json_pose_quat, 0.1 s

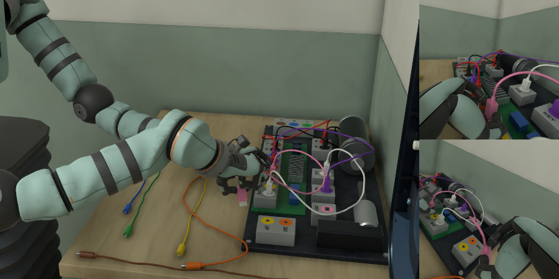R 598 -72 976, 0 40 -92, 95 29 13, 5, tips 14 24 92, 15 47 94, 5 37 53. L 643 172 889, 78 0 -63, -4 -100 -5, 9, tips 19 -24 91, 15 -54 92, 6 -38 53. Base. Camera 681 -1001 1484, -14 91 -40, 99 16 1
{"right": {"position": [0.598, -0.072, 0.976], "rotation": [0.118, -0.570, -0.796, -0.166], "gripper": 0.005, "thumb": [0.014, 0.024, 0.092], "index": [0.015, 0.047, 0.094], "middle": [0.005, 0.037, 0.053]}, "left": {"position": [0.643, 0.172, 0.889], "rotation": [0.013, -0.901, 0.031, -0.432], "gripper": 0.009, "thumb": [0.019, -0.024, 0.091], "index": [0.015, -0.054, 0.092], "middle": [0.006, -0.038, 0.053]}, "base": [0.000, 0.000, 0.000]}

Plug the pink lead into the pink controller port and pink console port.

{"right": {"gripper": 0.000, "thumb": [0.017, 0.045, 0.079], "index": [0.021, 0.025, 0.077]}, "left": {"position": [0.642, 0.172, 0.895], "rotation": [0.009, -0.928, 0.021, -0.372], "gripper": 0.013, "thumb": [0.016, -0.022, 0.091], "index": [0.015, -0.056, 0.092], "middle": [0.006, -0.038, 0.058]}}
